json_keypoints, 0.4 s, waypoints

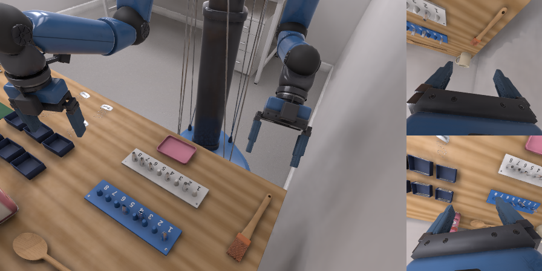R 507 -386 179, 0 1 -100, 2 100 1, 94. L 534 107 186, 73 -22 -65, 26 97 -4, 94. Base. Camera 870 -71 593, -68 4 -74, -5 99 9
{"right": {"points": [506.8, -386.6, 299.1, 505.6, -442.9, 178.8, 508.4, -329.0, 179.5]}, "left": {"points": [446.6, 133.6, 264.0, 548.3, 162.4, 183.4, 519.1, 52.3, 188.0]}, "base": [0.0, 0.0, 0.000]}

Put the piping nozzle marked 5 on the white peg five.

{"right": {"points": [523.7, -366.1, 285.7, 511.7, -391.8, 163.3, 539.4, -323.4, 168.6]}, "left": {"points": [447.3, 133.4, 263.5, 548.9, 162.2, 182.9, 519.7, 52.1, 187.5]}}
